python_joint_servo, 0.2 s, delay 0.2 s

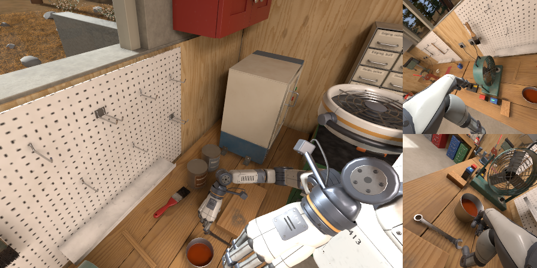R joints -16 45 18 101 76 -71 -54, 348 -330 942, 0 1 -100, 71 71 0, 29, tips 16 14 111, 17 72 108, 6 44 75, -10 41 66, -21 39 60. L joints 141 16 -88 89 104 -96 74, 384 -15 1407, 0 0 -100, -100 0 0, 96, tips 15 12 123, 21 -106 124, 4 -106 125, -13 -107 122, -28 -104 102. Torso joints 715. Camera 546 123 1809, -22 -76 -61, -97 23 5
right.servo_j([-0.278, 0.778, 0.318, 1.760, 1.332, -1.245, -0.938])
right.gripper.move(0.029)
right.move_thumb(0.016, 0.014, 0.111)
right.move_index(0.017, 0.072, 0.108)
right.move_middle(0.006, 0.044, 0.075)
right.move_ring(-0.010, 0.041, 0.066)
right.move_little(-0.021, 0.039, 0.060)
left.servo_j([2.463, 0.288, -1.538, 1.558, 1.807, -1.675, 1.289])
left.gripper.move(0.096)
left.move_thumb(0.015, 0.012, 0.123)
left.move_index(0.021, -0.106, 0.124)
left.move_middle(0.004, -0.106, 0.125)
left.move_ring(-0.013, -0.107, 0.122)
left.move_little(-0.028, -0.104, 0.102)
torso.move(0.715)

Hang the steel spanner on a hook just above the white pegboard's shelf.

right.servo_j([-0.247, 0.760, 0.279, 1.692, 1.322, -1.218, -0.988])
right.gripper.move(0.007)
right.move_thumb(0.017, 0.029, 0.107)
right.move_index(0.018, 0.058, 0.108)
right.move_middle(0.006, 0.043, 0.075)
right.move_little(-0.021, 0.039, 0.059)
